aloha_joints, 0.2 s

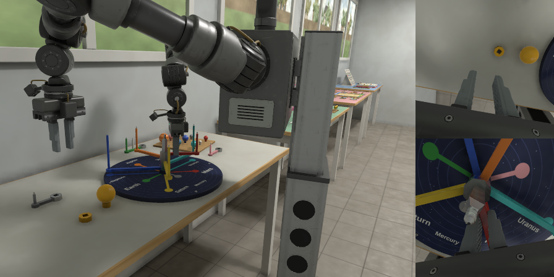R joints 98 7 -114 126 -67 -7 -4, 365 -81 100, 0 0 -100, 49 -87 0, 11. L joints 125 47 -130 113 -70 16 -45, 480 370 232, 0 0 -100, -26 -97 0, 26. Torso joints 716. Base. Camera -93 995 469, 29 -92 -26, -95 -30 3
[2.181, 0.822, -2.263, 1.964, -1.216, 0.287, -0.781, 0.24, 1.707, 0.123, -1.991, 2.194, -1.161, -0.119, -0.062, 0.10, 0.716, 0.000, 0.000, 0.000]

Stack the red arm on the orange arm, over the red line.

[2.181, 0.822, -2.263, 1.964, -1.216, 0.287, -0.781, 0.24, 1.707, 0.124, -1.991, 2.193, -1.161, -0.119, -0.062, 0.24, 0.716, 0.000, 0.000, 0.000]
